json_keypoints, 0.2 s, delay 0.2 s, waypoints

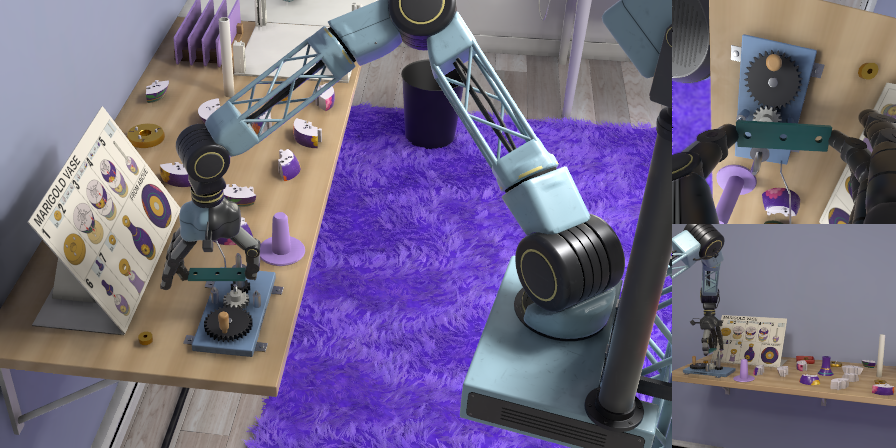R 718 21 117, -1 -3 -100, 94 35 -2, 106, tips 0 -66 176, 30 96 176, 0 63 178, -30 96 176. Base. Camera -39 1374 1388, 28 -75 -60, -94 -35 0
{"arm": {"points": [718.5, 24.1, 237.0, 658.7, -1.6, 118.1, 776.8, 42.6, 116.1], "thumb": [0.0, -66.5, 175.7], "index": [30.3, 95.6, 175.9], "middle": [0.0, 62.9, 178.2], "ring": [-30.3, 95.6, 175.9]}, "base": [0.0, 0.0, 0.000]}

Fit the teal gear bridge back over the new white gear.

{"arm": {"points": [697.7, 0.1, 208.5, 641.6, -17.2, 90.0, 749.6, 9.8, 87.2], "thumb": [0.0, -50.5, 176.2], "index": [30.3, 95.4, 176.0], "middle": [0.0, 38.1, 177.6], "ring": [-30.3, 95.4, 176.0]}, "base": [0.1, 0.0, 0.000]}
